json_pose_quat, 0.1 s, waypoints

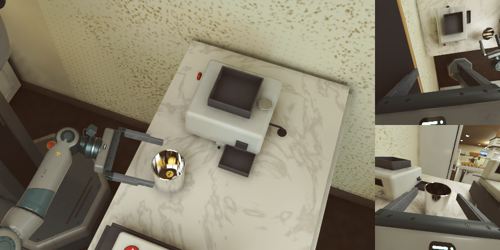R 621 -6 117, 96 20 -21, 21 -98 0, 128. L 562 455 520, 0 0 -100, 0 -100 0, 128. Camera 909 -482 1282, -18 47 -86, 93 36 0
{"right": {"position": [0.621, -0.006, 0.117], "rotation": [0.063, -0.773, -0.082, -0.626], "gripper": 0.128}, "left": {"position": [0.562, 0.455, 0.520], "rotation": [0.000, 1.000, 0.000, -0.001], "gripper": 0.128}}

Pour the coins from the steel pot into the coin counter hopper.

{"right": {"position": [0.662, -0.001, 0.077], "rotation": [0.064, -0.772, -0.084, -0.627]}, "left": {"position": [0.562, 0.454, 0.520]}}
